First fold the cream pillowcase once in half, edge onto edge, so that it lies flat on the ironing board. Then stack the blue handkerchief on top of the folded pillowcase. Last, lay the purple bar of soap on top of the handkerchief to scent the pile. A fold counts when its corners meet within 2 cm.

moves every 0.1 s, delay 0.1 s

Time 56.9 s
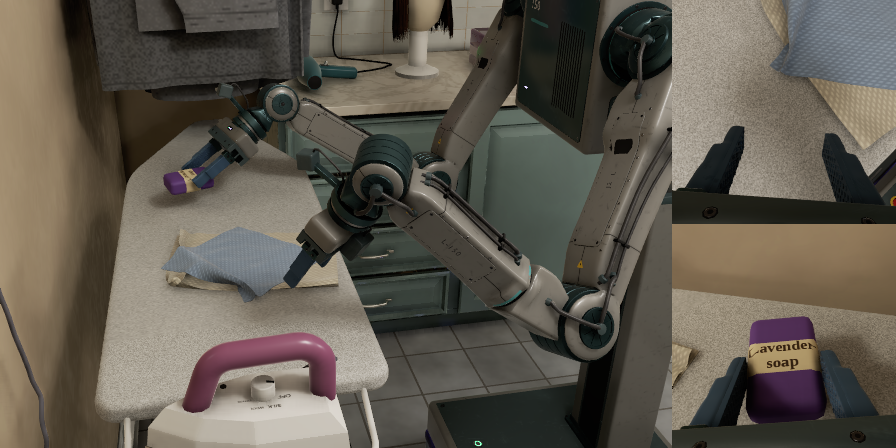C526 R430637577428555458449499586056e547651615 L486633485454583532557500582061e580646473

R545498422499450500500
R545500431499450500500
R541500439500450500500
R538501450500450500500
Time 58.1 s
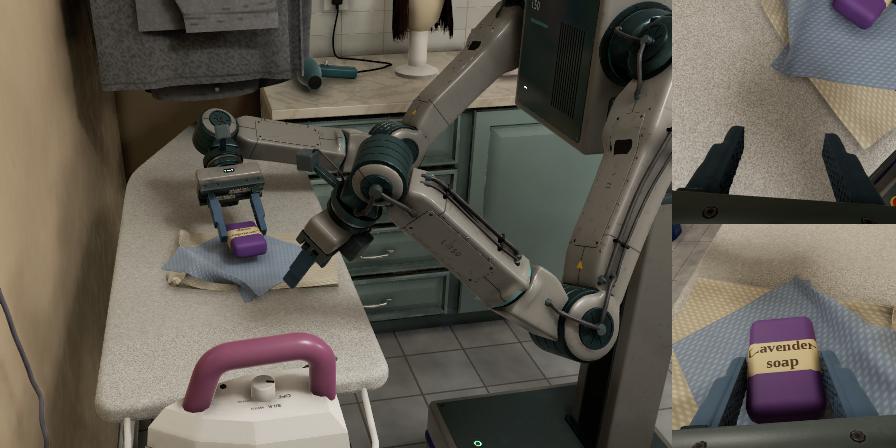C526 R460643531531555422407500463056e528629603 L486633485454583532557500582061e580646473

hold
hold
hold
hold
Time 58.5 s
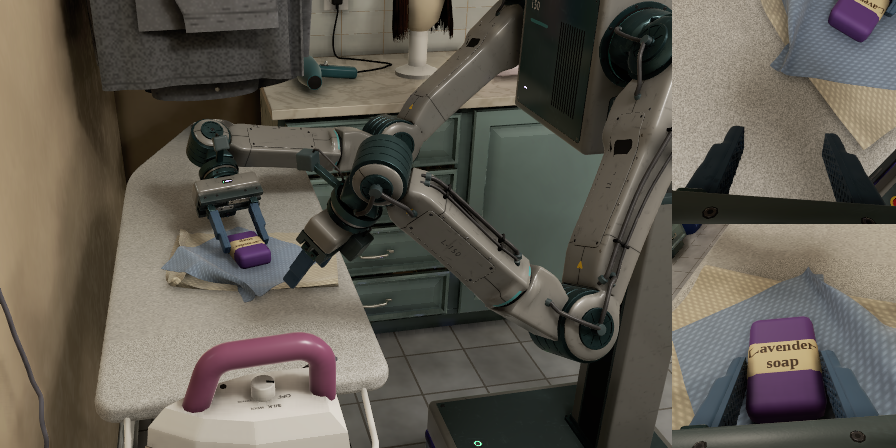C526 R460647530536555425410500457056e526626603 L486633485454583532557500582061e580646473

hold
R501499501
R501500501500500500526
hold
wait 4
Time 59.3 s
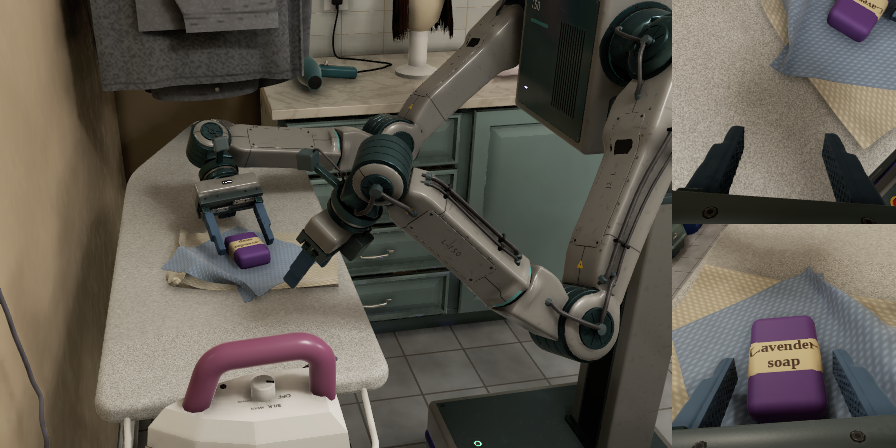C526 R460647530536555425410500457082e525626603 L486633485454583532557500582061e580646473

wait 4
R501497502
R499492507
R496484514
R490475524502503501500
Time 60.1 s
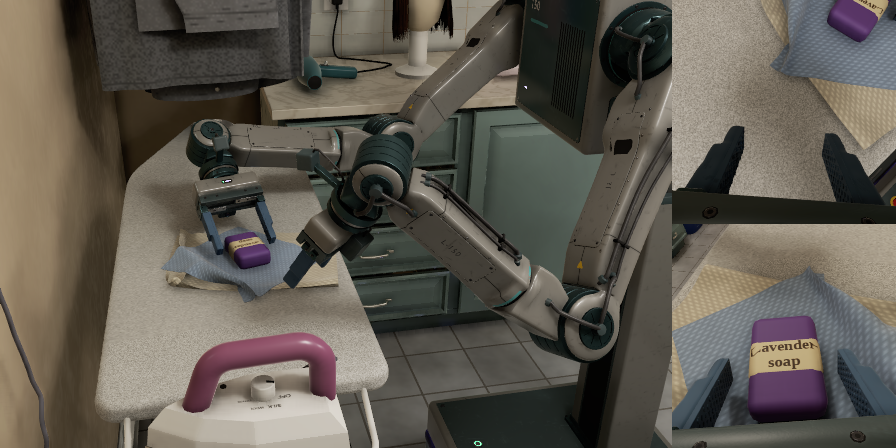C526 R460646531536555425410500457082e526626603 L486633485454583532557500582061e580646473

R486468533506506501500
R484469537510510502500
R483473538514513502500
R484478537516516503500
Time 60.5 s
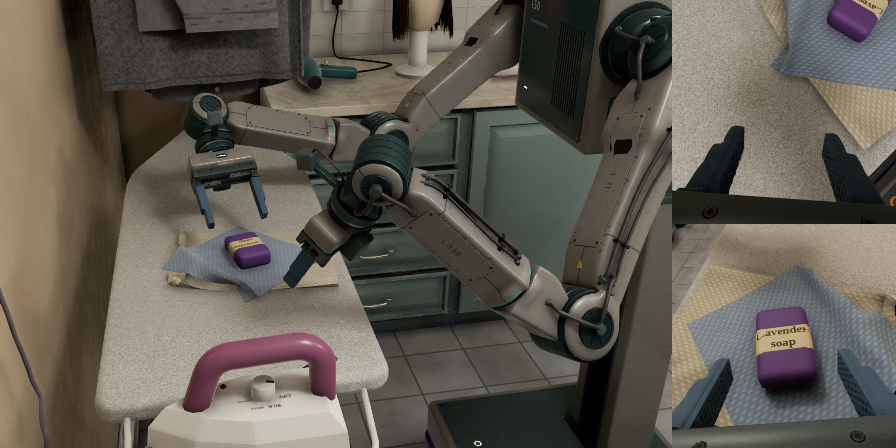C526 R456638540531560426407502463082e524626607 L486633485454583532557500582061e580646473

R484480537516518504500
R485481537515519504500
R485482537514519504500
R486484534513518504500
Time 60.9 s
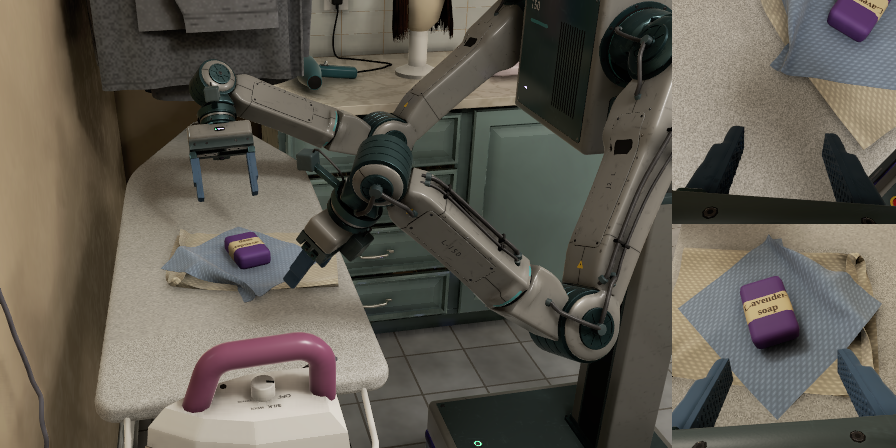C526 R451632551515573433402503481082e523627610 L486633485454583532557500582061e580646472

R487486530511516504500
R491489521507512503500
R496493512504507502500
hold
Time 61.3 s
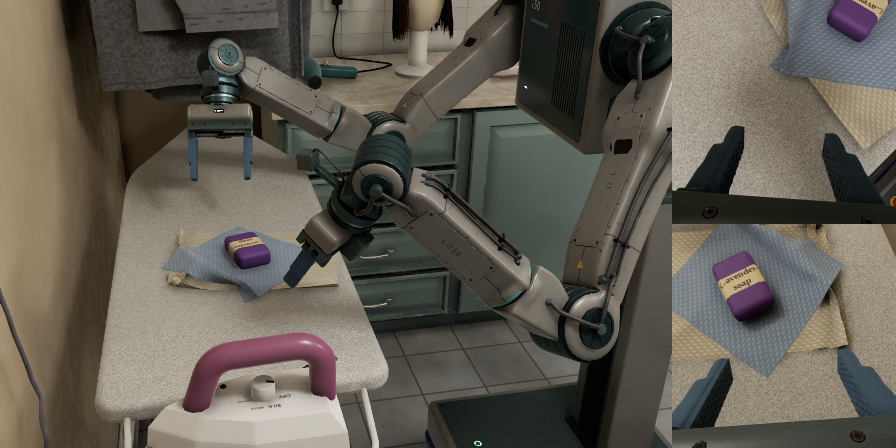C526 R447628560502580440400501498082e523628611 L486633485454583532557500582061e580646473

hold
hold
hold
hold
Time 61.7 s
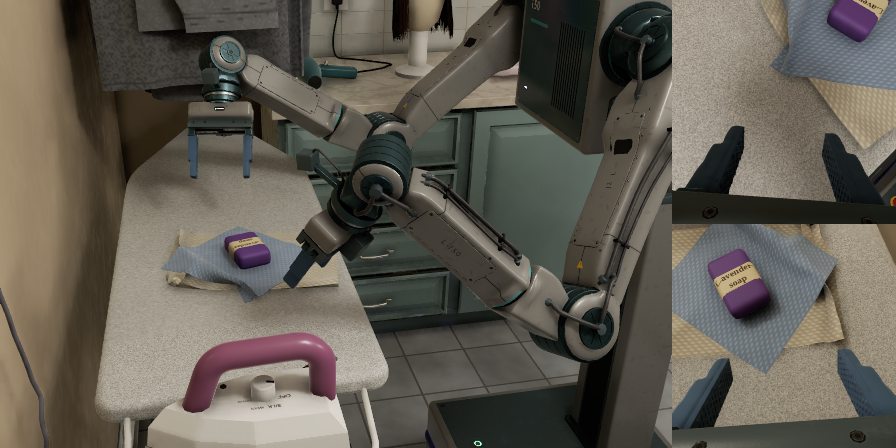C526 R447628560500581441400500499082e523628612 L486633485454583532557500582061e580646473

hold
hold
hold
hold
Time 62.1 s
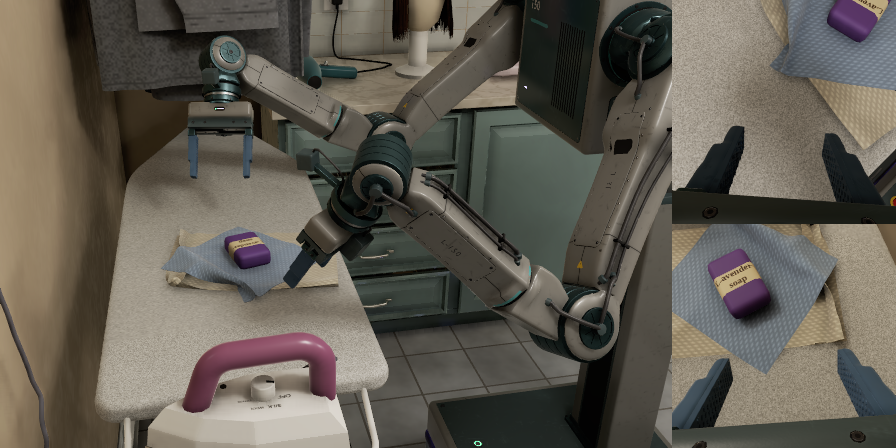C526 R447628560500581441400500499082e523628612 L486633485454583532557500582061e580646473

hold
hold
hold
hold
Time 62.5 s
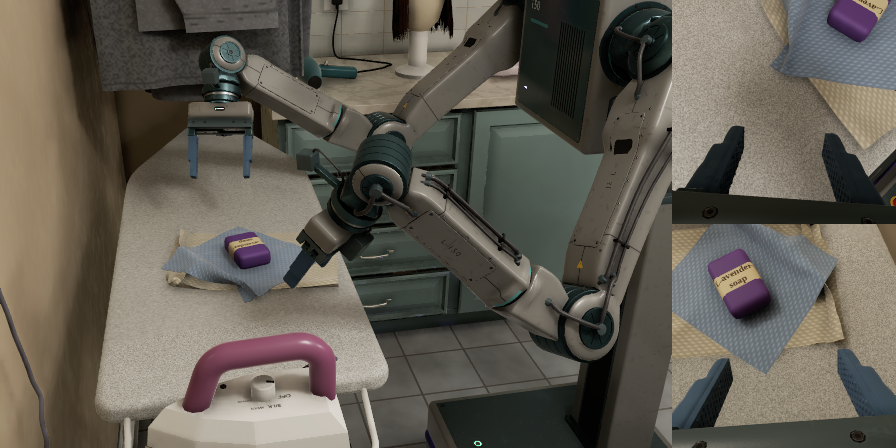C526 R447628560500581441400500499082e523628612 L486633485454583532557500582061e580646473

done
